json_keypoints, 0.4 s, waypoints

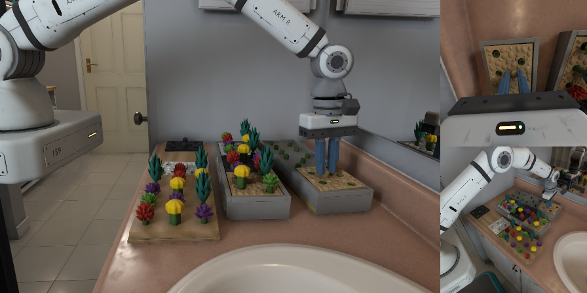R 754 14 75, 7 -3 -100, -96 -29 -6, 16. Base. Camera 577 -630 302, -8 96 -28, 100 9 2
{"arm": {"points": [746.4, 17.0, 194.4, 771.7, 19.0, 75.8, 737.3, 8.8, 73.7]}, "base": [0.0, 0.0, 0.000]}

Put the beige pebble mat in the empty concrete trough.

{"arm": {"points": [746.7, 17.0, 209.6, 764.5, 16.8, 90.5, 745.3, 11.1, 89.3]}, "base": [0.1, 0.0, 0.000]}
